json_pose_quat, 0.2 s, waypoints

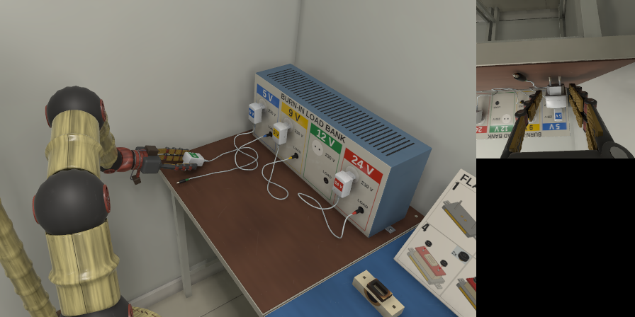R 557 493 40, 91 -16 -39, 17 98 1, 61. Base. Camera -22 -417 883, 53 59 -62, 75 -66 1
{"arm": {"position": [0.557, 0.493, 0.040], "rotation": [0.552, 0.074, 0.829, -0.046], "gripper": 0.061}, "base": [0.000, 0.000, 0.000]}

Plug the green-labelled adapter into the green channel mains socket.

{"arm": {"position": [0.556, 0.492, 0.049], "rotation": [0.428, 0.080, 0.900, -0.037]}}
